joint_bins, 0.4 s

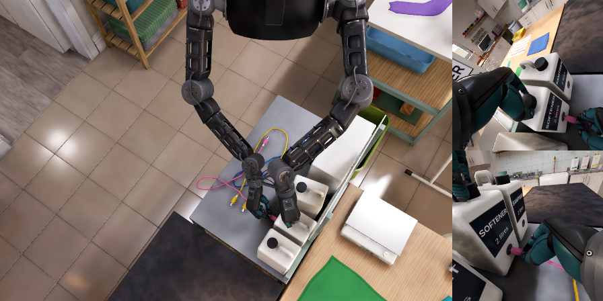R joints 41 9 -67 59 -4 -39 118, 671 23 54, 32 56 -76, 87 -50 0, 0, tips 15 35 124, 16 56 126, 6 43 74, -10 40 66. L joints 82 10 -104 58 51 -67 76, 712 89 194, -1 14 -99, -96 -26 -2, 19, tips 11 -24 123, 14 -71 125, 6 -44 66, -10 -42 59. Torso joints 525. Base. Camera 1067 -32 1638, -38 -8 -92, -8 100 -5

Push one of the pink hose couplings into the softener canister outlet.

131 119 129 118 128 129 127 1 131 153 115 133 101 113 128 128 125 128 128 126 128 129 128 128 128 128 128 9 128 123 127 128 132 126 128 128 125 128 127 125 128 128 128 128
